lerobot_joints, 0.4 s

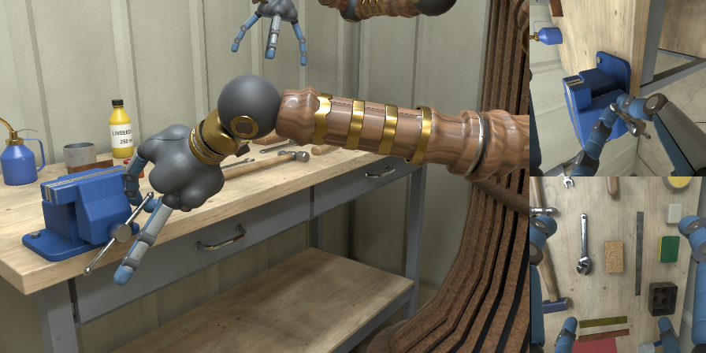R joints 78 87 -70 130 -88 98 -38, 548 -370 287, 22 3 -98, 0 -100 -4, 195, tips 0 -110 179, 109 0 179, 0 109 179, -109 0 179. L joints 77 56 -78 91 87 -55 3, 797 432 84, 62 -51 -59, -77 -24 -59, 3, tips 0 12 180, 144 0 159, 0 -11 180, -145 0 159. Torso joints 368. Camera 626 1183 334, -3 -96 -28, -100 4 -3
{"right_j1.pos": 77.7, "right_j2.pos": 87.0, "right_j3.pos": -70.3, "right_j4.pos": 129.8, "right_j5.pos": -88.4, "right_j6.pos": 97.6, "right_j7.pos": -38.4, "right_grip.pos": 100, "right_thumb_x.pos": 0.0, "right_thumb_y.pos": -109.6, "right_thumb_z.pos": 178.9, "right_index_x.pos": 109.4, "right_index_y.pos": 0.0, "right_index_z.pos": 179.0, "right_middle_x.pos": 0.0, "right_middle_y.pos": 109.4, "right_middle_z.pos": 179.0, "right_ring_x.pos": -109.4, "right_ring_y.pos": 0.0, "right_ring_z.pos": 179.0, "left_j1.pos": 76.5, "left_j2.pos": 55.9, "left_j3.pos": -78.0, "left_j4.pos": 91.0, "left_j5.pos": 86.6, "left_j6.pos": -55.4, "left_j7.pos": 3.1, "left_grip.pos": 2, "left_thumb_x.pos": 0.0, "left_thumb_y.pos": 11.6, "left_thumb_z.pos": 179.7, "left_index_x.pos": 143.9, "left_index_y.pos": 0.0, "left_index_z.pos": 159.5, "left_middle_x.pos": 0.1, "left_middle_y.pos": -11.2, "left_middle_z.pos": 179.7, "left_ring_x.pos": -145.0, "left_ring_y.pos": 0.0, "left_ring_z.pos": 158.5, "t1.pos": 368.3}

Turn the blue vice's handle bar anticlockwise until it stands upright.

{"right_j1.pos": 77.7, "right_j2.pos": 87.0, "right_j3.pos": -70.3, "right_j4.pos": 129.8, "right_j5.pos": -88.4, "right_j6.pos": 97.6, "right_j7.pos": -38.4, "right_grip.pos": 100, "right_thumb_x.pos": 0.0, "right_thumb_y.pos": -109.6, "right_thumb_z.pos": 178.9, "right_index_x.pos": 109.4, "right_index_y.pos": 0.0, "right_index_z.pos": 179.0, "right_middle_x.pos": 0.0, "right_middle_y.pos": 109.4, "right_middle_z.pos": 179.0, "right_ring_x.pos": -109.4, "right_ring_y.pos": 0.0, "right_ring_z.pos": 179.0, "left_j1.pos": 75.4, "left_j2.pos": 56.3, "left_j3.pos": -76.1, "left_j4.pos": 88.7, "left_j5.pos": 89.5, "left_j6.pos": -56.7, "left_j7.pos": 6.1, "left_grip.pos": 0, "left_thumb_x.pos": 0.0, "left_thumb_y.pos": -1.7, "left_thumb_z.pos": 172.2, "left_index_x.pos": 138.9, "left_index_y.pos": 0.0, "left_index_z.pos": 163.5, "left_middle_x.pos": 0.2, "left_middle_y.pos": 4.1, "left_middle_z.pos": 170.4, "left_ring_x.pos": -139.1, "left_ring_y.pos": 0.0, "left_ring_z.pos": 163.4, "t1.pos": 368.3}
